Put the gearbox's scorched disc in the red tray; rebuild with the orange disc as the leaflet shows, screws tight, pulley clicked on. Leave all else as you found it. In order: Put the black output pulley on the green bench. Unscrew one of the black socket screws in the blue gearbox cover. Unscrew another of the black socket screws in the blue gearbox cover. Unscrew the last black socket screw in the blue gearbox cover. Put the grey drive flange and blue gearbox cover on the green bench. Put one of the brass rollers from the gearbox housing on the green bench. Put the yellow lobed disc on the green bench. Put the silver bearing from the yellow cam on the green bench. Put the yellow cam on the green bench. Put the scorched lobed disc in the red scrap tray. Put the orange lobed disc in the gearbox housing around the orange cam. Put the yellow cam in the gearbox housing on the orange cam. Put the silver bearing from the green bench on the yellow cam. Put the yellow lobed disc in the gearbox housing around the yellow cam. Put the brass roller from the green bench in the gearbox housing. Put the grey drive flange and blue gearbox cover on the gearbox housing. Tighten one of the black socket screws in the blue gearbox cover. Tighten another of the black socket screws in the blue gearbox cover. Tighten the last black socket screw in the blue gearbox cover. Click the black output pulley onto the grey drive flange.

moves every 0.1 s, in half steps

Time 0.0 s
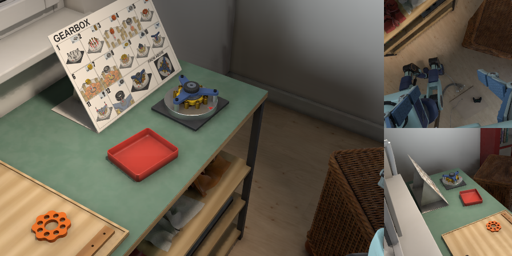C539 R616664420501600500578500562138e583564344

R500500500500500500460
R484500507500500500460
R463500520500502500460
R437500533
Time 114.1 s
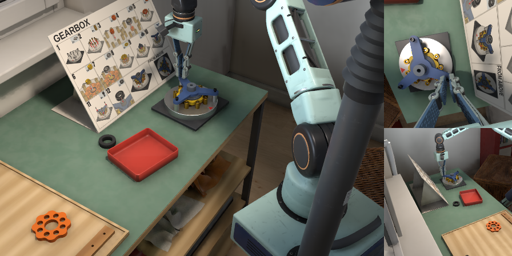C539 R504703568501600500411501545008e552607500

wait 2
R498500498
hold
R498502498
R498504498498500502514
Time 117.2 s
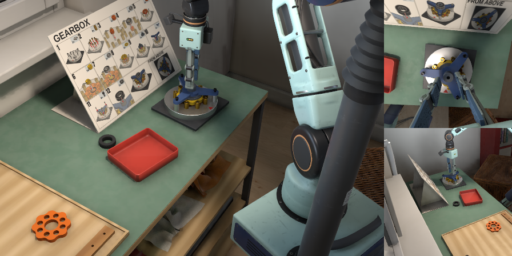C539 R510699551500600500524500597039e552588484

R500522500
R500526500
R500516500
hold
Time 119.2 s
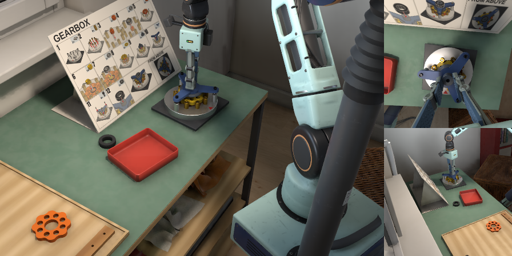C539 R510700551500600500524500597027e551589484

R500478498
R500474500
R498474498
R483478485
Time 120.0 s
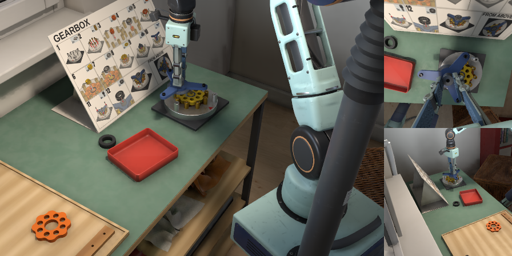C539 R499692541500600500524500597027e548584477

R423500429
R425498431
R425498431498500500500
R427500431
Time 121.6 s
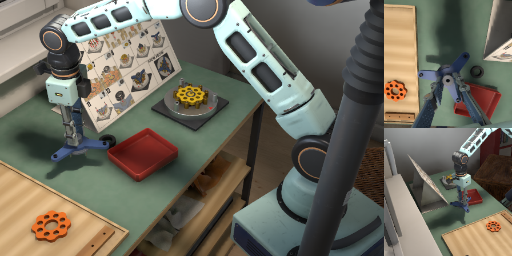C539 R435701484501600500524500597027e512596459

R490552492
R500528498
hold
hold
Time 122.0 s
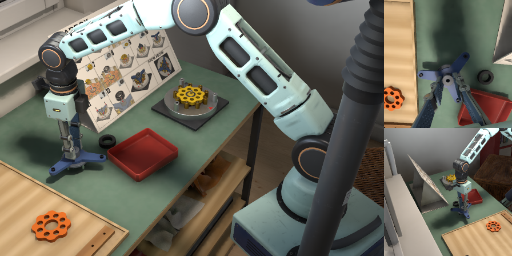C539 R434708482500600500524500597027e510599460

hold
R500510500
R500520500
R500518500
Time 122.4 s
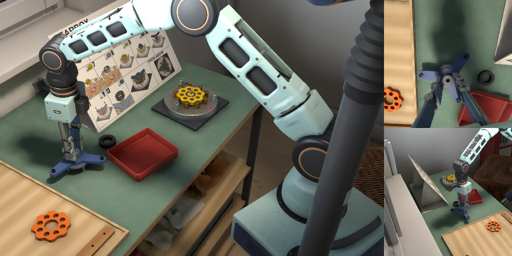C539 R434710482500600500524500597027e509600460

R500510500500500500514
R500502500500500500512
hold
hold
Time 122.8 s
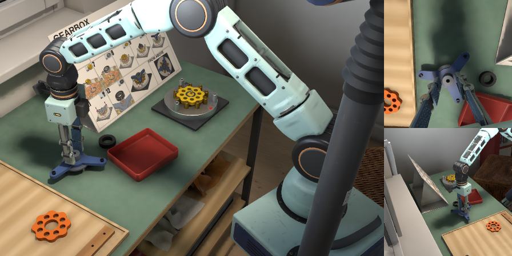C539 R434712482500600500524500597039e509601460

hold
hold
R500488500
R502472502500500500482
R504454506
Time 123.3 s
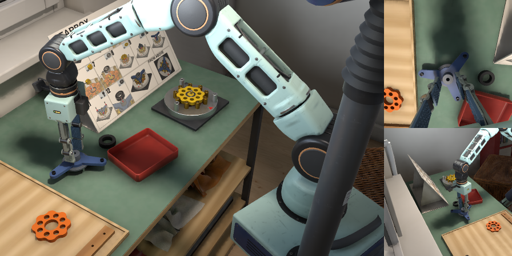C539 R434709483500600500524500597036e510599460

R513448513
R532452537
R553462560
R563480573
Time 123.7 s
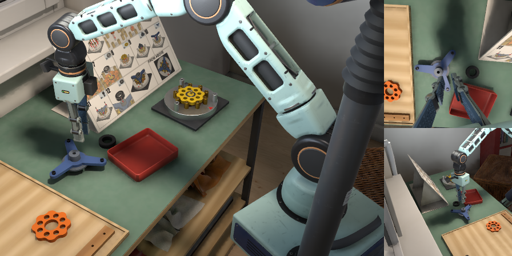C539 R441699490500600500524500597021e517593462

R567494577e544484534
R568502579e542488536
R565500577e537490530
R567500577e535494526
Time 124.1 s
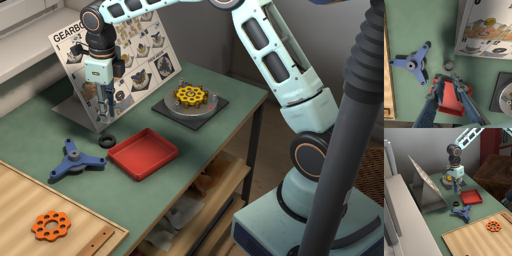C539 R454698505500600499524501597021e526590469

R570500579e535496526
R567500577e535498528
R567500577
R567500577
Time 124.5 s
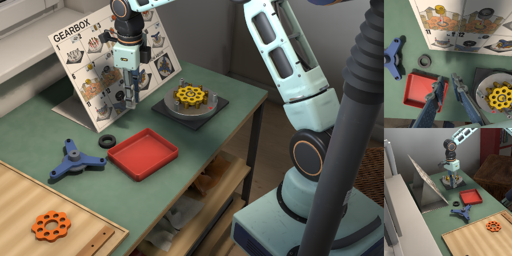C539 R471698524500600499524501597021e534590475

R565500577
R566500579
R568502579
R565506577
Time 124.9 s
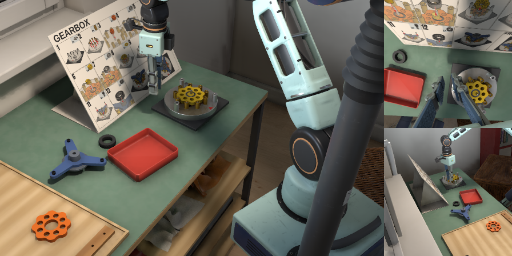C539 R486698541500600499524501597021e540592482

R561512571502500500500
R546526552
R525534529
R508526510
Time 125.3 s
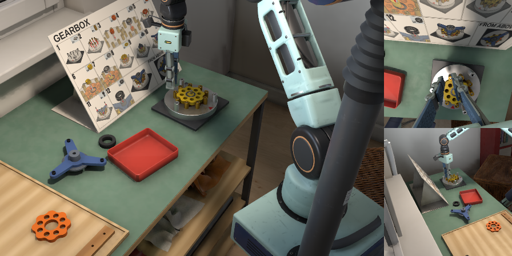C539 R496703553500600499524501597021e544596488

hold
R500500500
hold
R500502500
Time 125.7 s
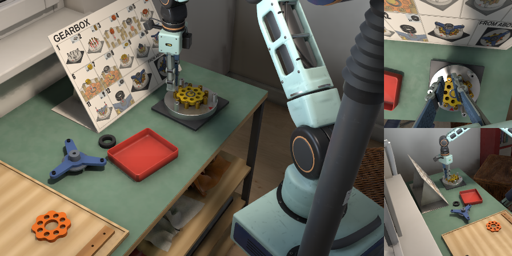C539 R496704553500600500524500597021e544597489

R500512500
R500524500
R500530500
R500528500
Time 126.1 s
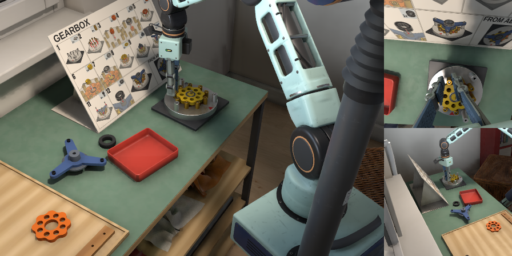C539 R496709553500600500524500597021e543598490

R500516500
hold
hold
R500500500500500500479
hold
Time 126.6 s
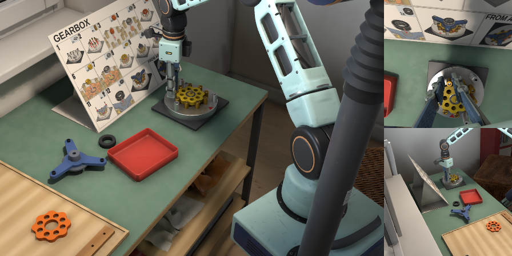C539 R496710553500600500524500597020e543599490

hold
hold
hold
hold
R500496500
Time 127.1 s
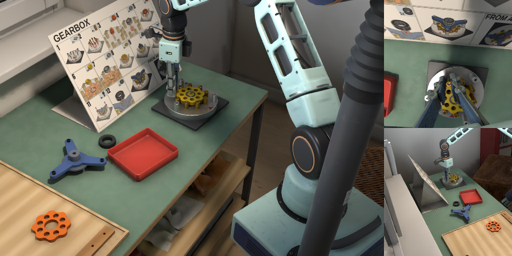C539 R496711553500600500524500597012e543599490

R500492500
R500490500
R500490500
R500488500
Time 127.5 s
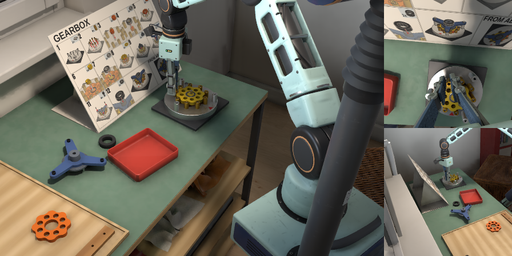C539 R496708553500600500524500597012e543598490

R500484500
R500478500
R498474498
R487468489
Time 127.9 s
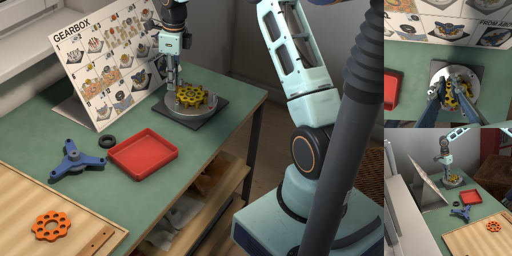C539 R496703553500600500524500597012e544597489

R471464475
R448472454
R429488437
R421498431
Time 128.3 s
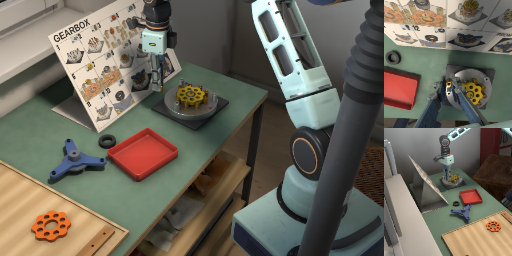C539 R483699542500600500524500597012e539593483

R419500430
R423506431
R425516435
R437544445
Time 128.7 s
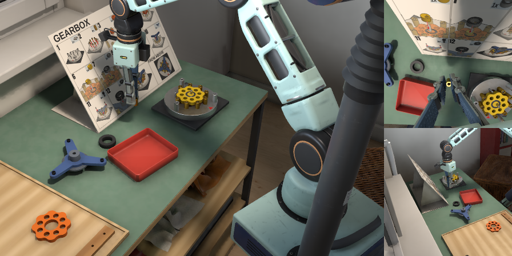C539 R466701527500600500524500597012e530594478

R454570460
R475572479
R490554492
R498530498
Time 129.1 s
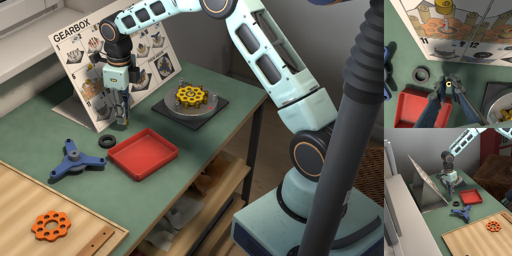C539 R462715523500600500524500597012e524600479

hold
hold
hold
R500510500
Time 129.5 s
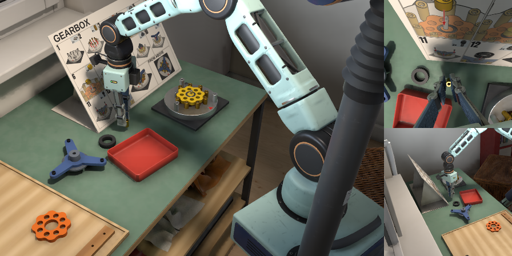C539 R462715523500600500524500597012e524601479

R500518500
R500518500
R500510500500500500514
R500504500500500500508
